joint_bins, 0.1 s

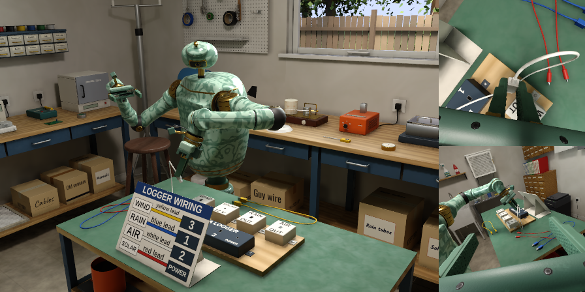R joints 46 35 -6 123 -92 84 -45, 404 -113 1243, 7 99 -9, 100 -7 -6, 110. L joints 84 94 -71 111 -112 82 -54, 441 470 1056, 41 -12 -91, -70 -67 -23, 15. Torso joints 334. Base. Camera 1064 1761 1603, -50 -81 -30, -85 53 -3

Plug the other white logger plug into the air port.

128 128 128 128 128 128 128 255 127 141 126 128 138 125 145 0 128 128 128 128
